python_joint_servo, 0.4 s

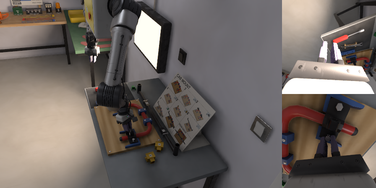R joints -31 41 -50 103 -18 -64 131, 43 -290 62, 15 -26 -95, -87 -50 0, 13. L joints -18 72 -85 130 -15 -59 -28, -38 320 207, 0 0 -100, 83 -56 0, 14. Torso joints 706. Base. Camera -266 -1189 993, 31 75 -58, 94 -35 6
right.servo_j([-0.533, 0.715, -0.879, 1.795, -0.323, -1.115, 2.292])
right.gripper.move(0.013)
left.servo_j([-0.306, 1.254, -1.481, 2.276, -0.253, -1.032, -0.486])
left.gripper.move(0.014)
torso.move(0.706)
base.move(0.000, 0.000, 0.000)

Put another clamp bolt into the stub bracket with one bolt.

right.servo_j([-0.524, 0.697, -0.878, 1.755, -0.327, -1.091, 2.292])
right.gripper.move(0.000)
